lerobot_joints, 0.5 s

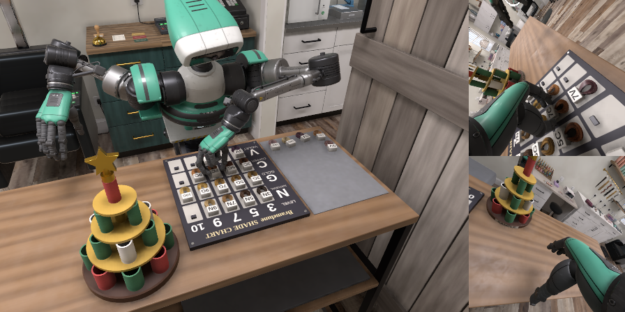R joints 79 131 -32 129 107 -72 35, 367 -436 1023, 1 -1 -100, 92 -38 1, 96, tips 15 -12 123, 21 106 124, 4 106 125, -13 107 122, -28 104 102. L joints 130 32 -99 112 107 -48 -14, 458 -68 901, 18 1 -98, -1 100 1, 31, tips 15 -23 124, 23 -69 125, 7 -70 125, -10 -43 56, -22 -42 51. Torso joints 115. Base. Camera 1183 -271 1503, -75 28 -60, 35 94 0
{"right_j1.pos": 79.2, "right_j2.pos": 131.3, "right_j3.pos": -31.7, "right_j4.pos": 128.8, "right_j5.pos": 106.6, "right_j6.pos": -72.5, "right_j7.pos": 35.1, "right_grip.pos": 100, "right_thumb_x.pos": 15.0, "right_thumb_y.pos": -12.0, "right_thumb_z.pos": 123.1, "right_index_x.pos": 21.1, "right_index_y.pos": 105.6, "right_index_z.pos": 124.2, "right_middle_x.pos": 4.0, "right_middle_y.pos": 106.3, "right_middle_z.pos": 125.3, "right_ring_x.pos": -12.5, "right_ring_y.pos": 106.7, "right_ring_z.pos": 121.6, "right_little_x.pos": -28.2, "right_little_y.pos": 104.4, "right_little_z.pos": 102.2, "left_j1.pos": 130.2, "left_j2.pos": 31.8, "left_j3.pos": -98.7, "left_j4.pos": 112.3, "left_j5.pos": 106.6, "left_j6.pos": -48.2, "left_j7.pos": -13.7, "left_grip.pos": 32, "left_thumb_x.pos": 15.1, "left_thumb_y.pos": -23.4, "left_thumb_z.pos": 124.3, "left_index_x.pos": 23.3, "left_index_y.pos": -69.5, "left_index_z.pos": 125.5, "left_middle_x.pos": 6.7, "left_middle_y.pos": -69.7, "left_middle_z.pos": 124.9, "left_ring_x.pos": -10.2, "left_ring_y.pos": -42.9, "left_ring_z.pos": 56.0, "left_little_x.pos": -22.0, "left_little_y.pos": -41.7, "left_little_z.pos": 50.5, "t1.pos": 114.9, "forward.pos": 0.0, "left.pos": 0.0, "turn_left.pos": 0.0}

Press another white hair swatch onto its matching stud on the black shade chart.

{"right_j1.pos": 79.1, "right_j2.pos": 131.3, "right_j3.pos": -32.1, "right_j4.pos": 128.9, "right_j5.pos": 106.3, "right_j6.pos": -72.2, "right_j7.pos": 35.2, "right_grip.pos": 100, "right_thumb_x.pos": 14.9, "right_thumb_y.pos": -12.0, "right_thumb_z.pos": 123.1, "right_index_x.pos": 21.1, "right_index_y.pos": 105.6, "right_index_z.pos": 124.2, "right_middle_x.pos": 3.9, "right_middle_y.pos": 106.3, "right_middle_z.pos": 125.3, "right_ring_x.pos": -12.6, "right_ring_y.pos": 106.7, "right_ring_z.pos": 121.6, "right_little_x.pos": -28.2, "right_little_y.pos": 104.3, "right_little_z.pos": 102.2, "left_j1.pos": 133.3, "left_j2.pos": 31.0, "left_j3.pos": -99.2, "left_j4.pos": 109.5, "left_j5.pos": 109.8, "left_j6.pos": -56.1, "left_j7.pos": -16.8, "left_grip.pos": 39, "left_thumb_x.pos": 15.1, "left_thumb_y.pos": -20.0, "left_thumb_z.pos": 124.3, "left_index_x.pos": 23.1, "left_index_y.pos": -73.1, "left_index_z.pos": 125.4, "left_middle_x.pos": 6.7, "left_middle_y.pos": -73.2, "left_middle_z.pos": 124.9, "left_ring_x.pos": -10.1, "left_ring_y.pos": -40.5, "left_ring_z.pos": 64.5, "left_little_x.pos": -20.7, "left_little_y.pos": -38.7, "left_little_z.pos": 58.0, "t1.pos": 116.3, "forward.pos": -0.1, "left.pos": 0.1, "turn_left.pos": 0.0}
